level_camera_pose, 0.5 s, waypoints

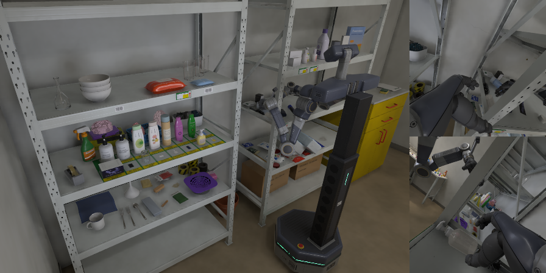R 562 848 2092, -36 89 -27, -71 -45 -53, 70, tips 15 4 124, 24 89 126, 6 89 126, -10 40 66, -22 39 60. L 462 731 1864, 59 50 64, 74 0 -68, 90, tips 15 5 125, 24 -99 126, 6 -99 126, -10 -40 66, -22 -39 59. Base. Camera 942, 0 47 88, 100 0 0
R640712773464589473429455447070t500500500i500500500m500500500r500500500l500500500 L616683716559550564574500432090t500500500i500500500m500500500r500500500l500500500 B500500500

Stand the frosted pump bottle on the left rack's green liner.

R635726768464589473429454446069 L615683716559550564574500432090
